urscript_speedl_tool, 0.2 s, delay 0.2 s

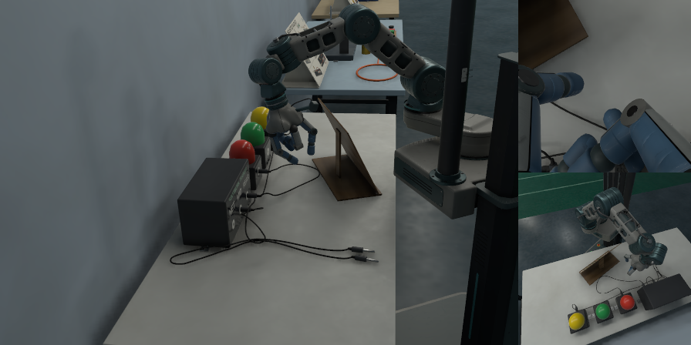R 68 679 1478, 30 95 -5, -87 25 -44, 34, tips 0 -41 157, -24 0 99, 0 12 158, -21 0 125. Base. Camera 833, -3 44 90, 100 6 0

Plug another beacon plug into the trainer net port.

speedl(in_tool([0.000, 0.000, 0.000, 0.00, 0.00, 0.00]), a=5)
rq_move(202)
set_thumb([0.000, 0.000, 0.000])
set_index([0.000, 0.000, 0.000])
set_middle([0.000, 0.000, 0.000])
set_ring([0.000, 0.000, 0.000])
set_base([-0.008, 0.000, 0.10])
